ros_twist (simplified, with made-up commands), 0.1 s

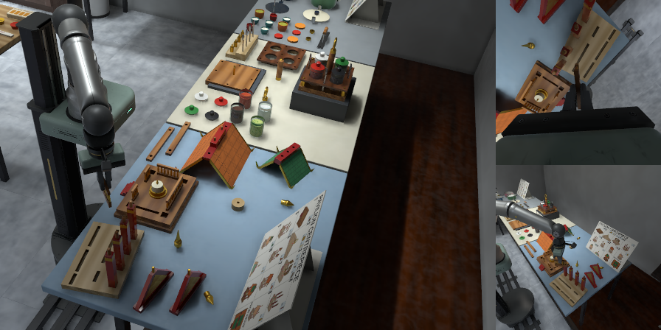R 383 -459 1123, 0 0 -100, -71 -70 0, 7. Base. Camera 990 -1351 2149, -17 73 -66, 95 31 10

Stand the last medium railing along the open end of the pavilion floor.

twist: {linear: {x: 0.044, y: 0.112, z: 0.021}, angular: {x: -0.06, y: 0.00, z: 0.63}}
gripper: {position: 0.000}
cmd_vel: {linear: {x: 0.000, y: 0.000}, angular: {z: 0.00}}
